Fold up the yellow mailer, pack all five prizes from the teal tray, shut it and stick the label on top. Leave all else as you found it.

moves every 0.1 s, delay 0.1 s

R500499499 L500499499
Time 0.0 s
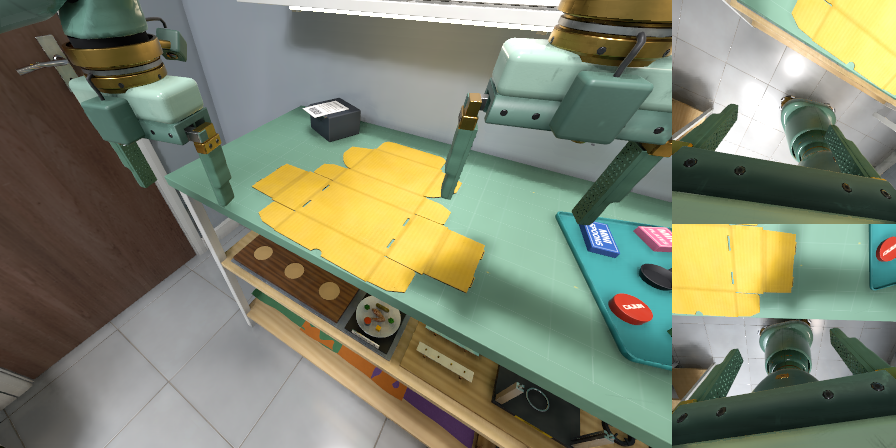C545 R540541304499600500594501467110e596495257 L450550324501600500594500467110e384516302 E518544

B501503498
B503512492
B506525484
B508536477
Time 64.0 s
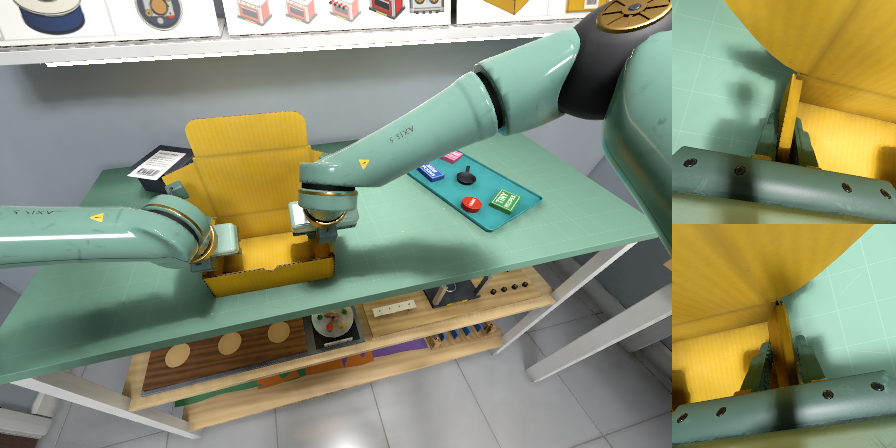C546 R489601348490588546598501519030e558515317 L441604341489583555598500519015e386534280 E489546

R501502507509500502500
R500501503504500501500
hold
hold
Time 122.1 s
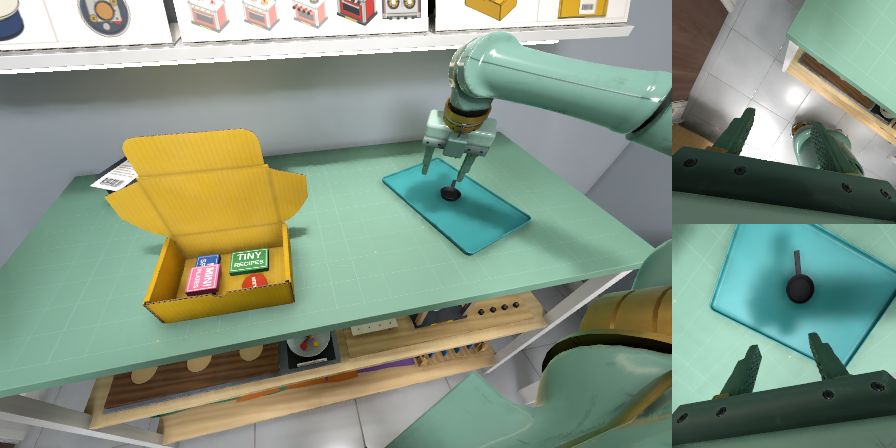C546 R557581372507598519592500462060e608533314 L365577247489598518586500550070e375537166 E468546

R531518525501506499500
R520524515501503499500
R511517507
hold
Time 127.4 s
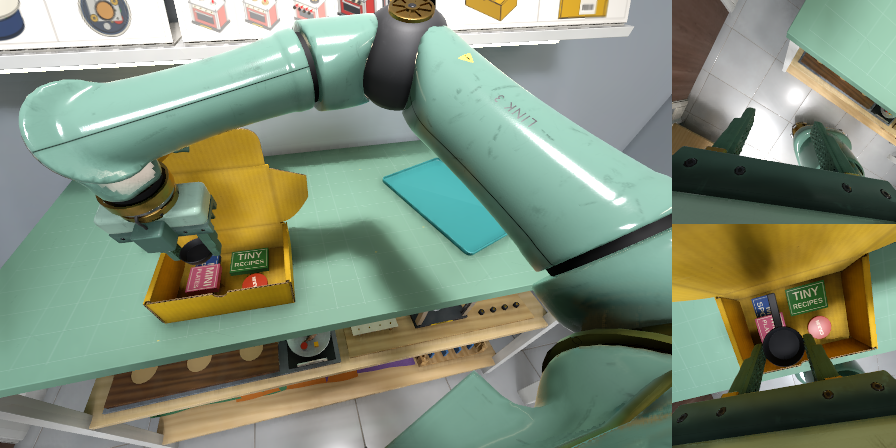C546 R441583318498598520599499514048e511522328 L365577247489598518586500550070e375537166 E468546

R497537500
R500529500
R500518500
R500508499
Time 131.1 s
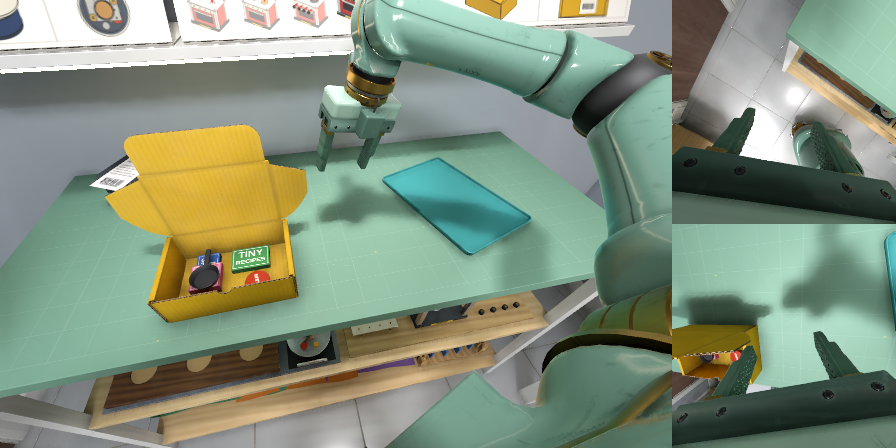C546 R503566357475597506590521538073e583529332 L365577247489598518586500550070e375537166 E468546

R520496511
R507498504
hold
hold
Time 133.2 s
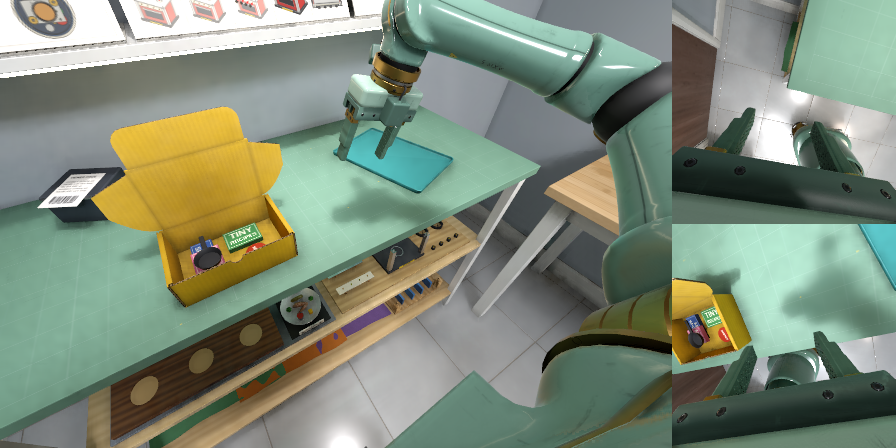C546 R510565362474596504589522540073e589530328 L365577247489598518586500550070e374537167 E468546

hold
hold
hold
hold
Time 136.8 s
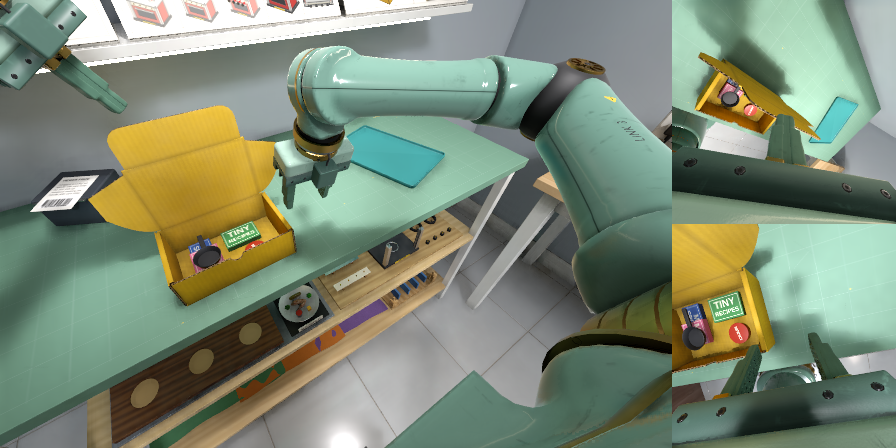C546 R484578348480595522586507551060e568532337 L423536350527589536543455579000e404510261 E468546

R479534497504498498500
R480533497504498499500
R483528497504498499500
R487521497503499500500
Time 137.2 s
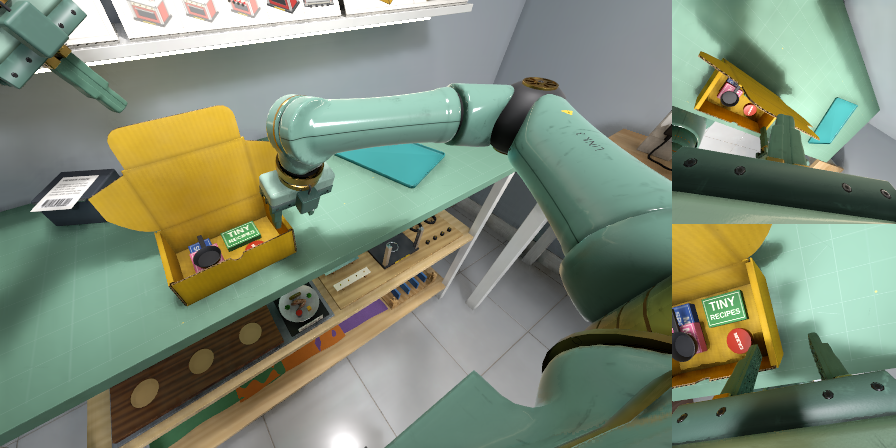C546 R475593347481595527585502553060e558540340 L423536350527589536542456579000e404510261 E468546

R492512498502499500500
L500500499
hold
hold
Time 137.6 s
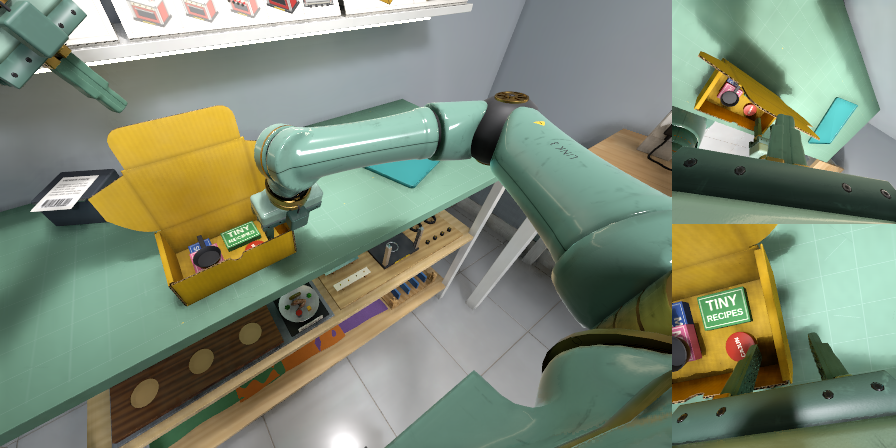C546 R472597347481594529584500554060e555542340 L423536350527589536542456579000e404510261 E468546

hold
hold
L500499499
L500499498
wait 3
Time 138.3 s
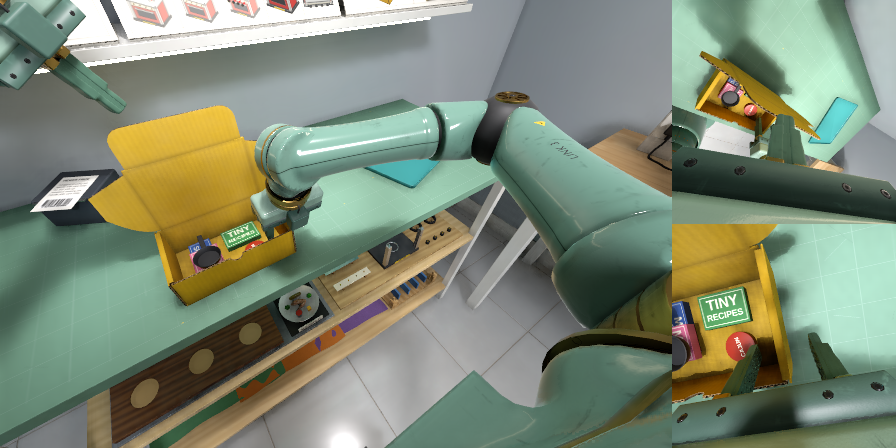C546 R472597347481594529584500554060e555542340 L423536350527589536542456579000e404510261 E468546

R500499500500500500460
R500499500500500500460
R500499499500500500460
R500500499500500500481
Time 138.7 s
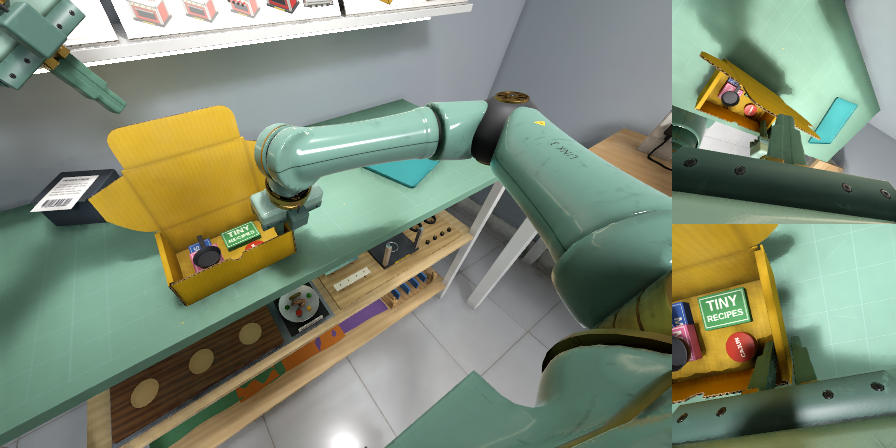C546 R472597347481594529584500554009e555541340 L423536350527589536542456579000e404510261 E468546

hold
hold
L500504500
L499511501
L499513501
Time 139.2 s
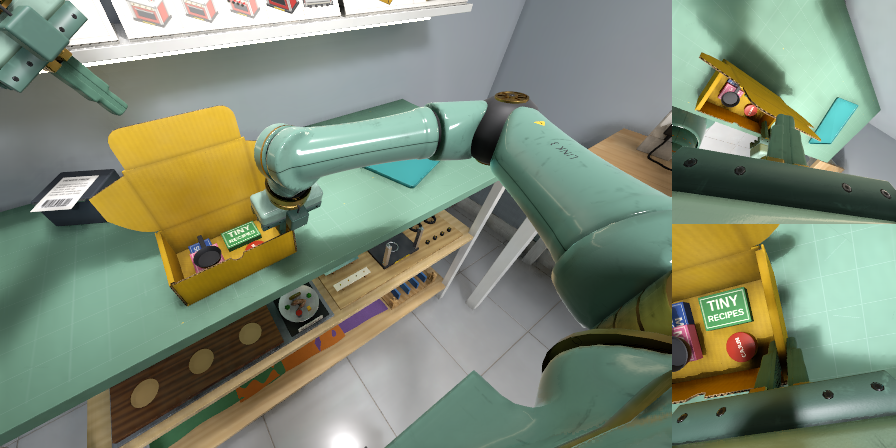C546 R472597347481594529584500554009e555541340 L423537350527589536542456579000e403510261 E468546

L501510499
L503507495
L505505492
L507506489
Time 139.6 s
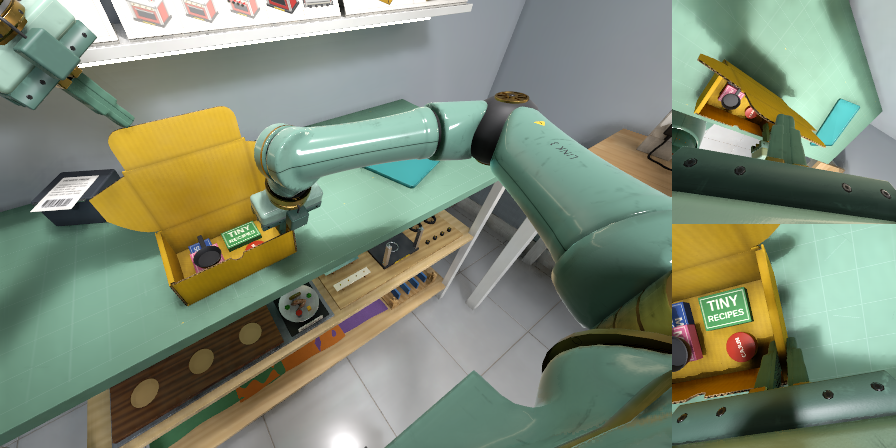C546 R472597347481594529584500554009e555542340 L424541348527589537542455579000e400512260 E468546

L509507486
L510508484
L511509484
L510512485
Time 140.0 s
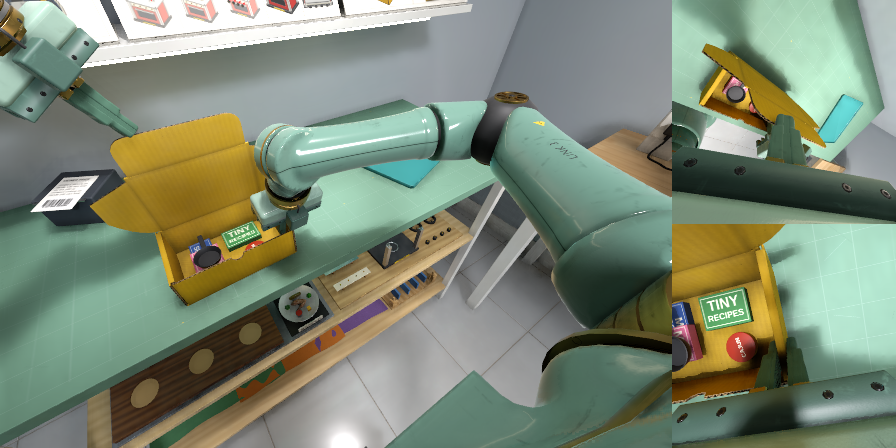C546 R472597347481594529584500554009e555542340 L428542343527589537541455579000e395512256 E468546

L510516485
R500500500 L509521487
L507526490
L504532494
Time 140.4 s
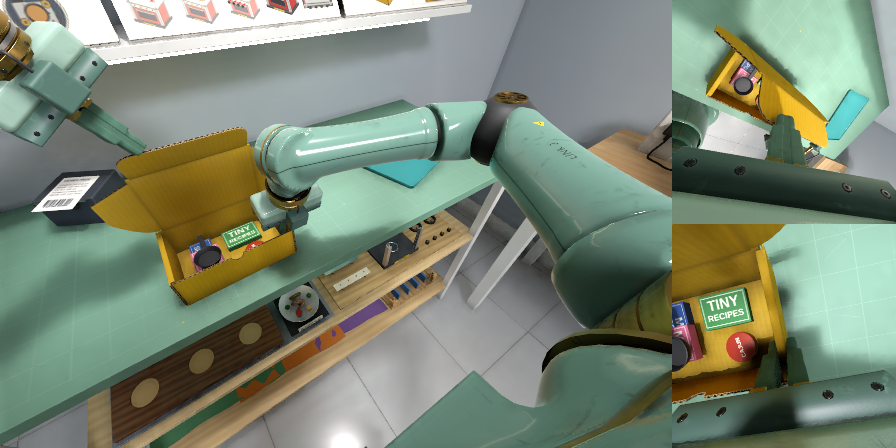C546 R472597347481594529584500554009e555542340 L432546337527589537541454579000e390512252 E468546

L502532497
L500531501
L497528505
L499517501
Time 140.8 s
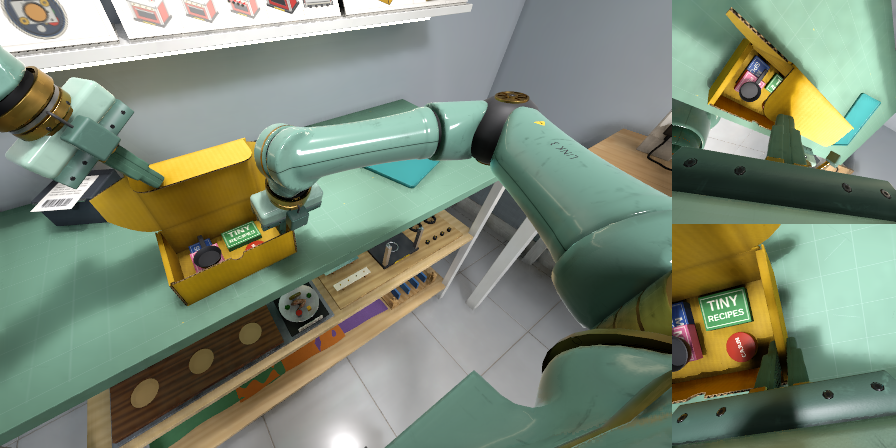C546 R472597347481594529584500554009e555542340 L432560336527589536542455579000e388519251 E468546

L507501490
L514491479
L517488473
L517490474
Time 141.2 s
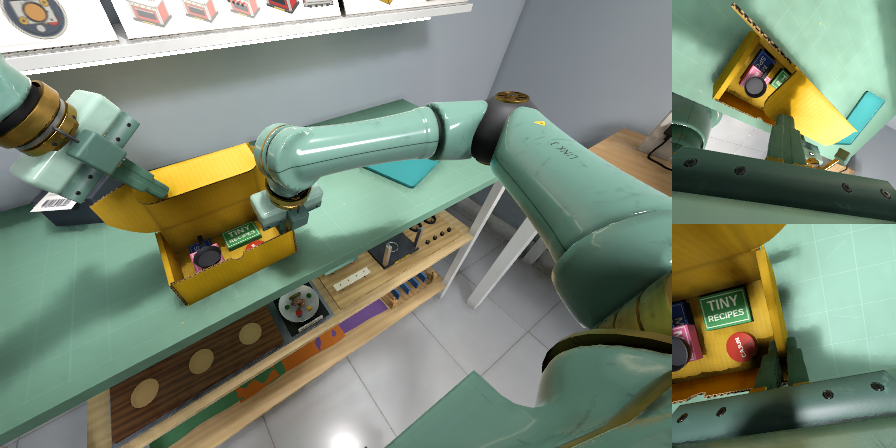C546 R472597347481594529584500554009e555541340 L436558330526589537542455579000e386518249 E468546

L515494478
L504499482500502503500
L487504485501505510500
L475507487501507515500
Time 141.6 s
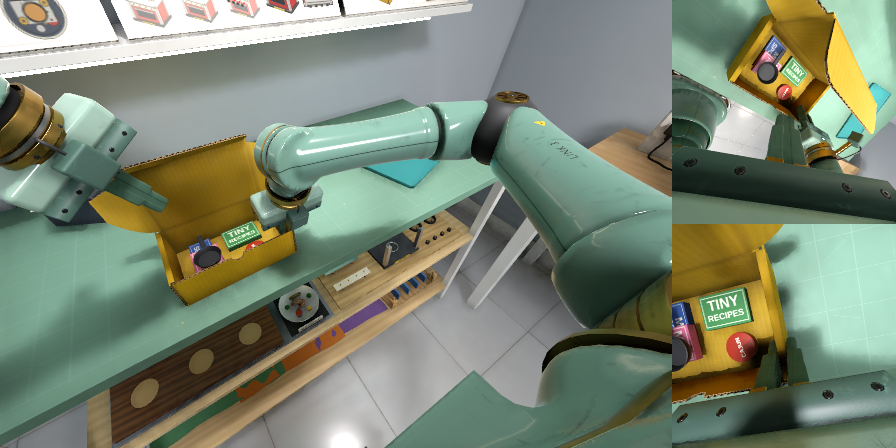C546 R472597347481594529584500554009e555542340 L437557321521590537547457577000e383514242 E468546

L471508487501507517500
L471508487501507517500
L471508487501507517500
L472507488501507517500
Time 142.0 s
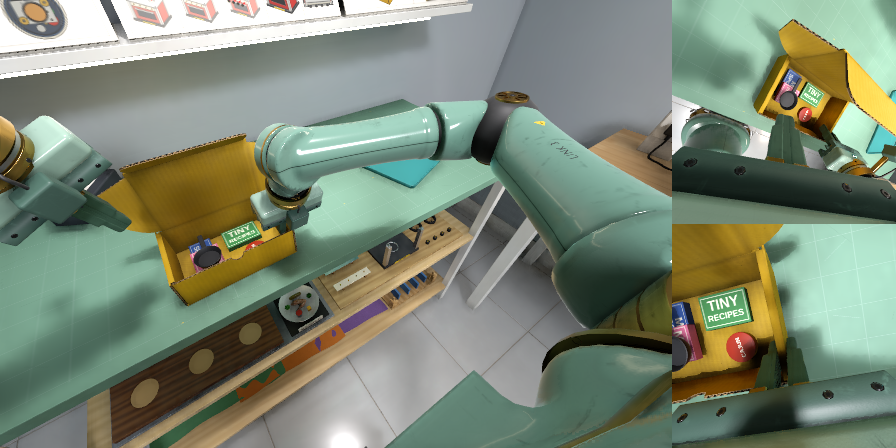C546 R472597347481594529584500554009e555542340 L425561316502592538564469570000e380513237 E468546

L472507488501508517500
L471507488501507516500
L470507490501507517500
L468507496501507517500
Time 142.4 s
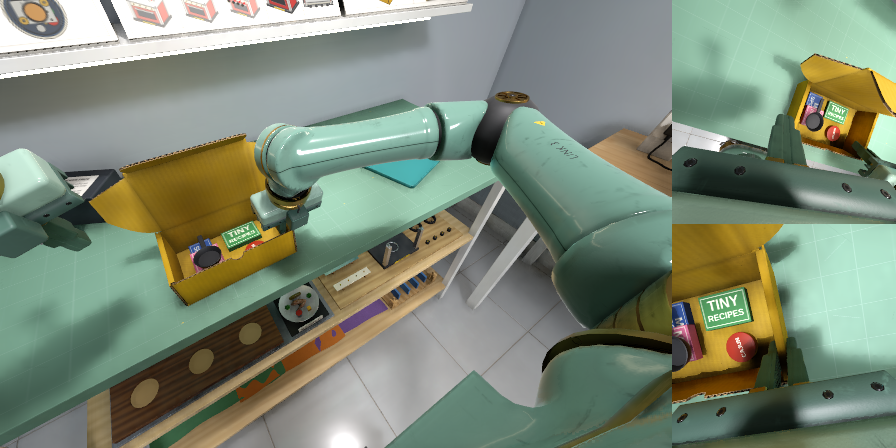C546 R472597347481594529584500554009e555542340 L414564312487590541576483563000e378514233 E468546

L464507504501507516500
L463506516501505513500e498508501
L465505530500503508500e503507512
L472503536
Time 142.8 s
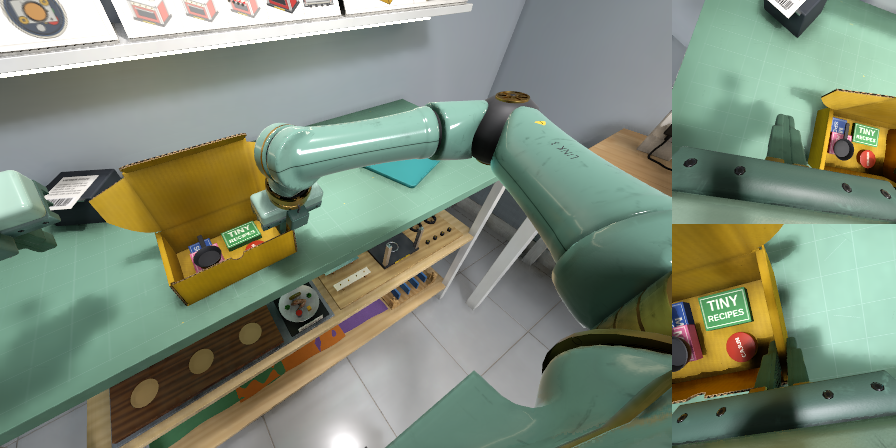C546 R473597347481594529584500554009e555541340 L399566316472585544583499556000e376516230 E468546

L478502534
L486501524501500500500
L494500511
L500499503
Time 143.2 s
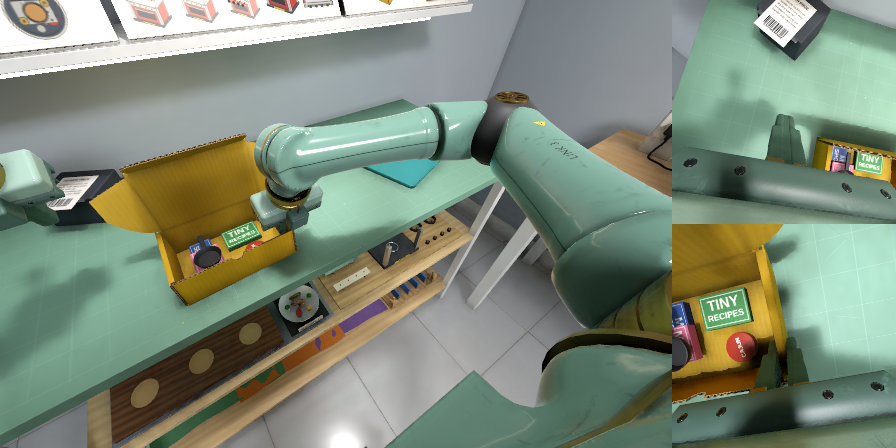C546 R472597347481594529584500554009e555542340 L390568329471585543583500555000e378520238 E468546

hold
hold
hold
L507500499500499500540
L513501498500499500540
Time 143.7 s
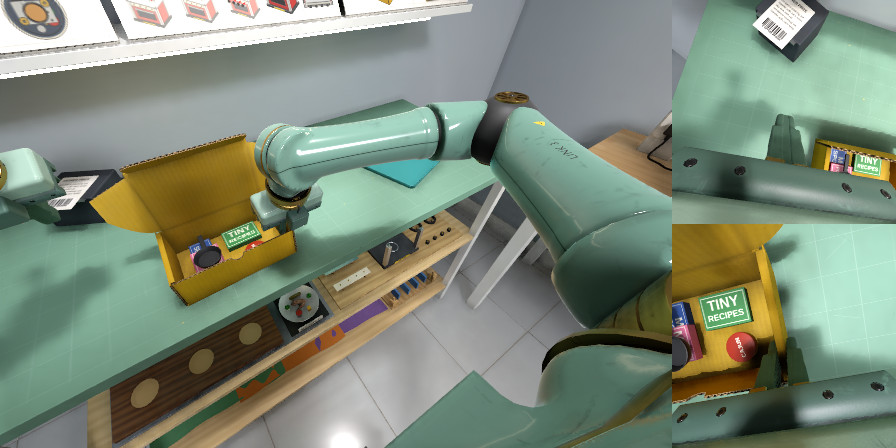C546 R472597347481594529584500554009e555542340 L390568329471585544583500555000e378520238 E468546

L513501498500499500540
L509500498500500500526
L508500498500500500500
L508499497
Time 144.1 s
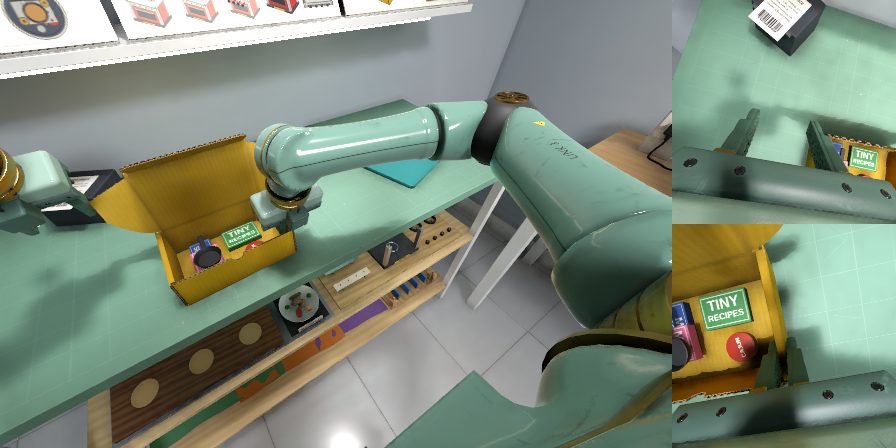C546 R472597347481594529584500554009e555542340 L396568328470585544583500556060e379519239 E468546

L509499496
L510500495
L510500494
L511500494
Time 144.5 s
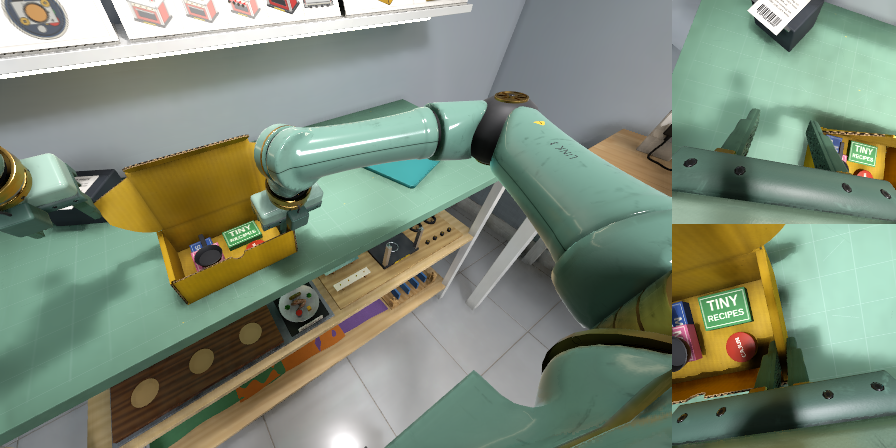C546 R473597347482594529584500554009e555541340 L398568326470585544583500557059e380518239 E468546

L513501493
L515501493500501499500
L516502494501502498500
L518502497503504496500
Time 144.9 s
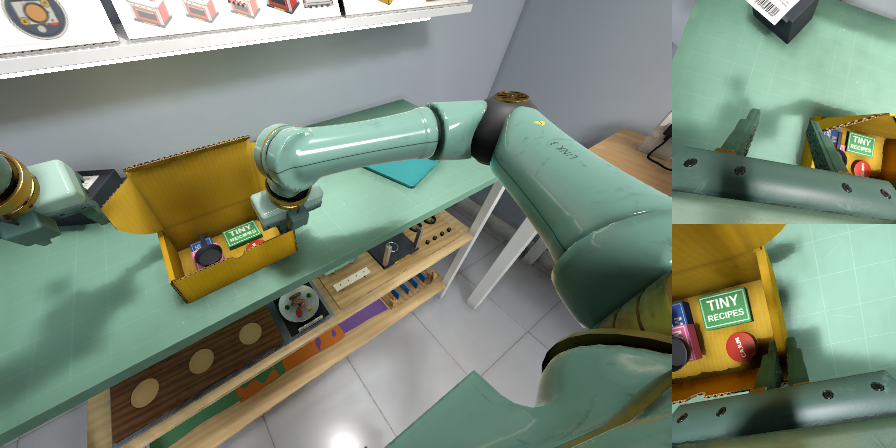C546 R473597347482594529585500553009e555541340 L403568323470585544583500556059e380517239 E468546

L518503500504505493500
L518503503505506492500
L518504505506507491500
L518505507507507490500
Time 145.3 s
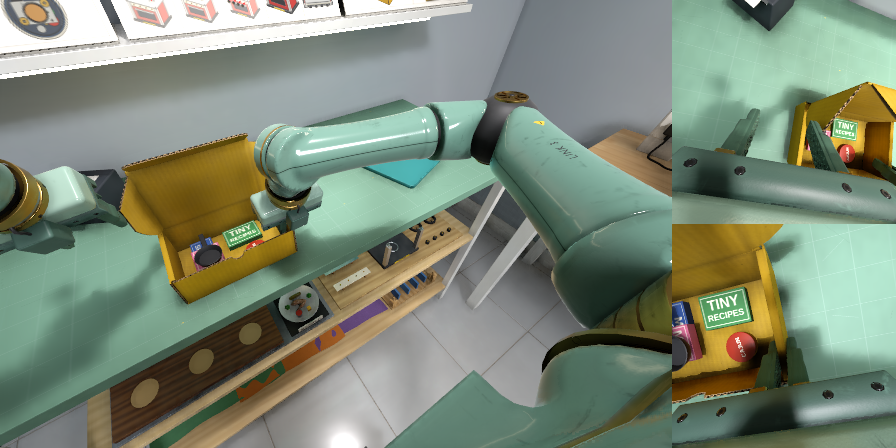C546 R473597347482594529584500554009e555541340 L411570323482584551586488549059e378520237 E468546

L516504507505505492500
L511503506503503496500
L498500498502502498500
L484498487
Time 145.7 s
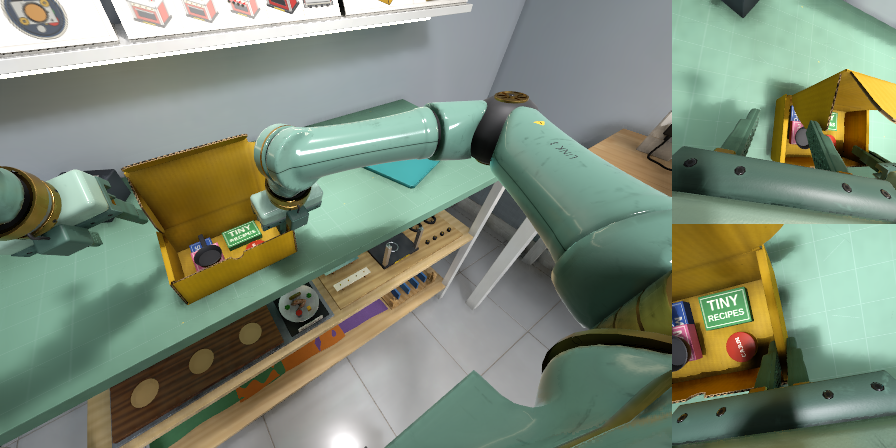C546 R472597347482594529584500554009e555541340 L416571325494582557588477542060e376524236 E468546

L474498478
L475500473499500501500
L494504470496497504500
L517508472492493508500
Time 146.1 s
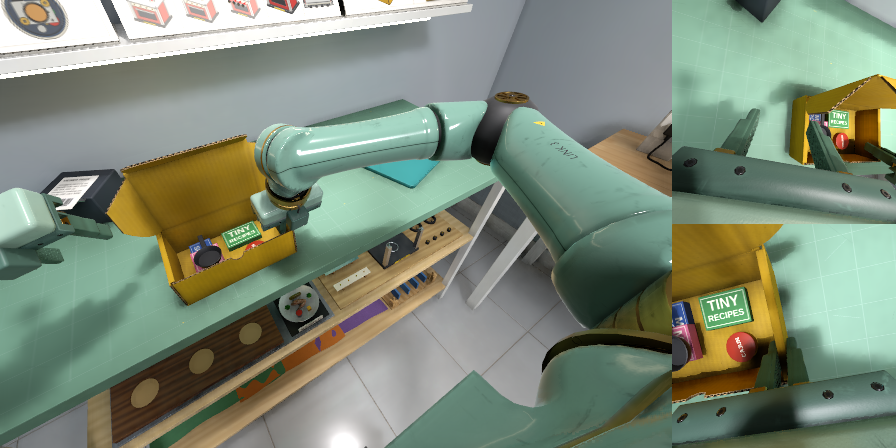C546 R472597347481594529584500554009e555542340 L406571316493582557588478543060e372527225 E468546

L534511485488493507500
L542514500485494504500
L544517511484495501500
L541519515485496500500
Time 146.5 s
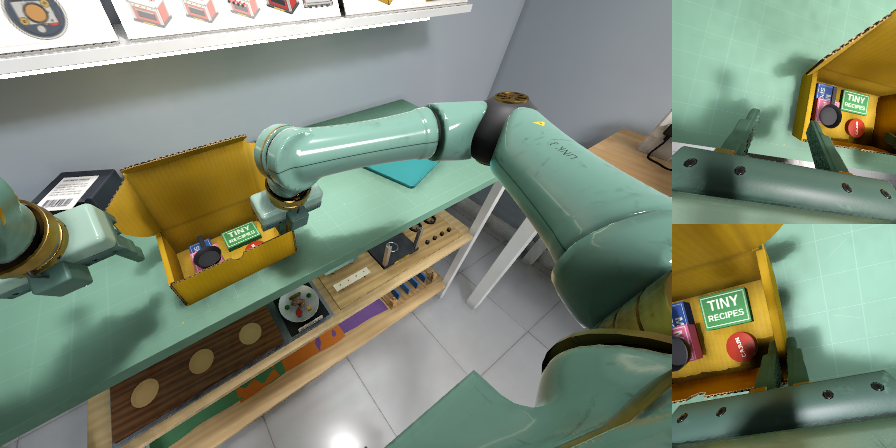C546 R472597347481594529584500554009e555542340 L423578312481591538584495554060e381518242 E468546

L526526515490498500500
L509533513495499500500
L499531509
L496525506
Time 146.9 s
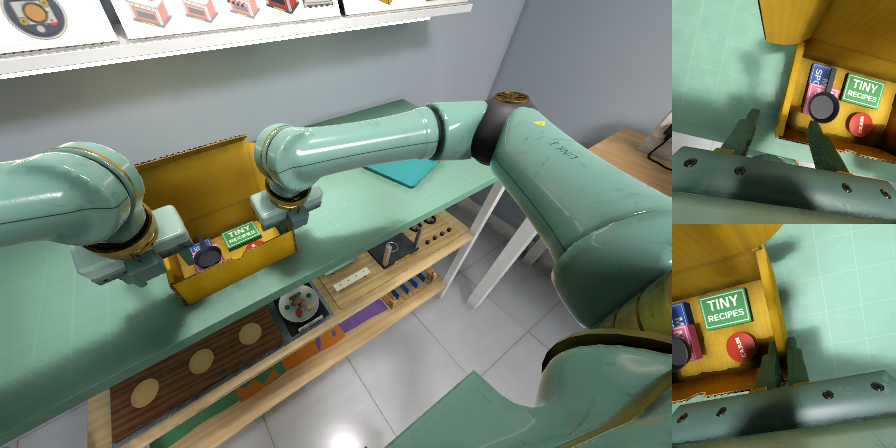C546 R472597347481594529584500554009e555542340 L430589318480594527583501556060e389521253 E468546

L497514503
hold
L500500500
hold
R500500499500500500540 L500500500500500500460
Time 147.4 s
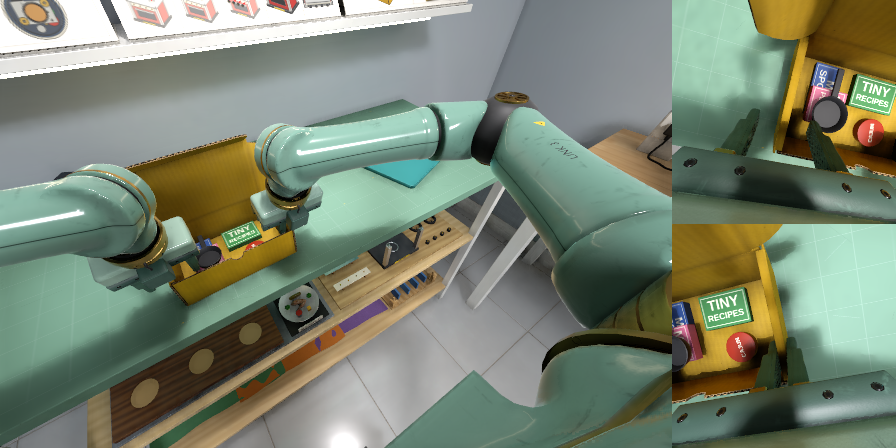C546 R472597347481594529584500554009e555542340 L429594319480594528583501556060e389526255 E468546

R500500499500500500540 L500499499500500500460
R500500500500500500540 L500499499500500500460
R501499500500500500515 L500499499500500500473
hold
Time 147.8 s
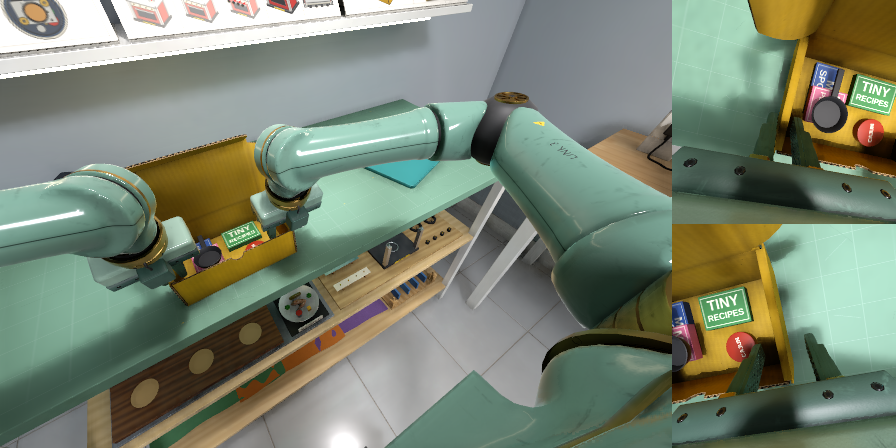C546 R472598347481594528584500554060e555542340 L429594319480594528583501556009e389526255 E468546

hold
R500497499
R503484495
R508470493
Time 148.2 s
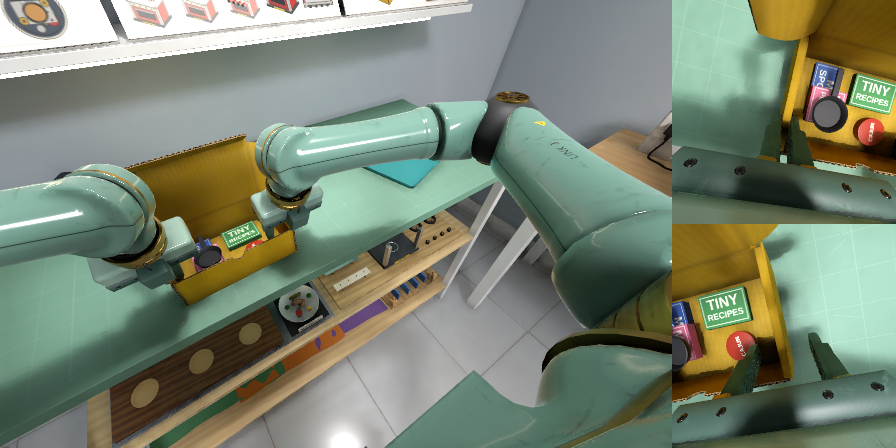C546 R473597347481594528584500554060e555541340 L429594319481594528583500556008e389526254 E468546

R516464502502500501500
R522466516503500502500
R527473529503500502500 L501500500500500500500
R528479539504501503500
